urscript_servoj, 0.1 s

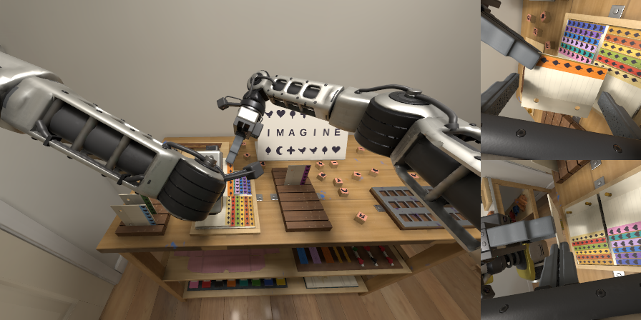R joints 92 10 -94 52 -40 99 -34, 445 11 162, -62 41 -67, 73 -1 -68, 1. L joints 111 19 -113 134 50 -85 31, 406 47 135, 73 -1 -68, -68 1 -73, 110. Torso joints 408. Base. Head -2 40. Camera 125 -3 430, 76 -3 -65, -3 -100 0
servoj([1.6003, 0.1719, -1.6328, 0.9125, -0.6986, 1.7321, -0.5976]) # right
rq_move(253) # right
servoj([1.9420, 0.3343, -1.9808, 2.3312, 0.8725, -1.4915, 0.5343]) # left
rq_move(0) # left
set_torso([0.408])
set_base([0.000, 0.000, 0.0000])
set_head([-0.0345, 0.7056])

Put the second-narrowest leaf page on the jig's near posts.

servoj([1.6001, 0.1716, -1.6328, 0.9116, -0.6984, 1.7328, -0.5981]) # right
rq_move(255) # right
servoj([1.9356, 0.3353, -1.9877, 2.3232, 0.8617, -1.4851, 0.5311]) # left
set_base([0.000, 0.000, 0.0002])
